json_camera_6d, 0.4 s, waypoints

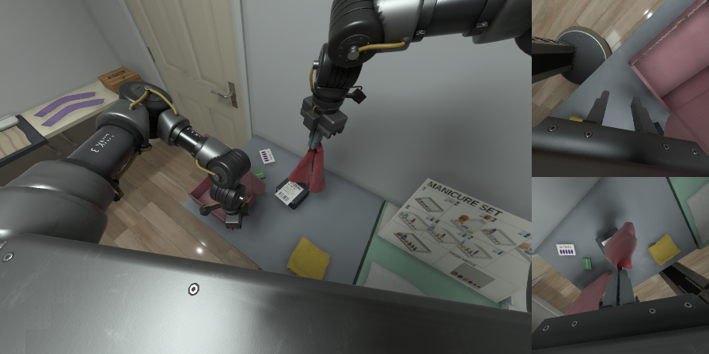R 139 -98 515, 0 56 83, 50 72 -48, 2. L -99 157 646, 1 56 83, 0 -83 56, 40. Base. Head 8 56. Camera 783, 0 -56 -83
{"right": {"position": [0.139, -0.098, 0.515], "rotation": [0.866, -0.414, 0.281, 0.500, 0.718, -0.484], "gripper": 0.002}, "left": {"position": [-0.099, 0.157, 0.646], "rotation": [-1.000, 0.006, 0.003, -0.003, -0.829, 0.560], "gripper": 0.040}, "base": [0.000, 0.000, 0.000], "head": [0.141, 0.979]}

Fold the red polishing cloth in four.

{"right": {"position": [0.137, -0.097, 0.513], "rotation": [0.866, -0.415, 0.280, 0.500, 0.718, -0.484], "gripper": 0.000}, "left": {"position": [-0.099, 0.158, 0.645], "rotation": [-1.000, 0.006, 0.004, -0.003, -0.829, 0.559], "gripper": 0.040}, "base": [0.000, 0.000, 0.000], "head": [0.139, 0.979]}
